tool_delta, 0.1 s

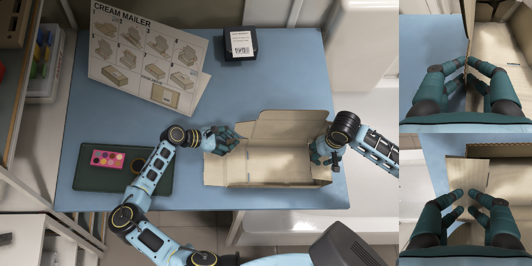R 390 1204 465, 0 100 0, -100 0 1, 7, tips 19 -11 131, 19 12 131, -19 12 131, -19 -11 131. L 113 1258 542, 89 44 12, 11 5 -99, 0, tips 18 9 129, 19 -4 130, -19 -5 129, -19 8 130. Base. Camera 2159, 0 91 41, 100 0 0

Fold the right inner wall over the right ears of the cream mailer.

R500498507500500500493t500505500i500495500m500495500r500506500 L500500500500501500500t500483491i500530478m500527481r500469478 B500500500
